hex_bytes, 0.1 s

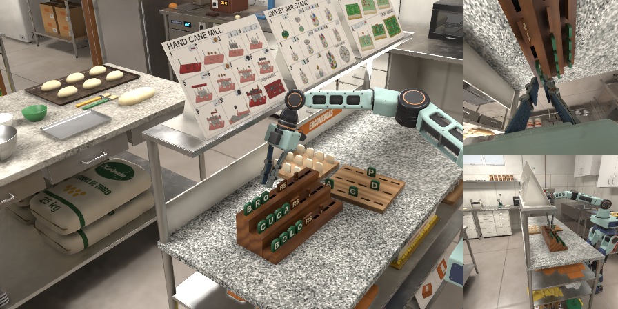R 86 840 1366, -34 90 -26, 71 6 -70, 15. Base. Camera 1046, -2 48 88, 100 4 0

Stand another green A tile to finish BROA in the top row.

9138207B2878816904E46800800800
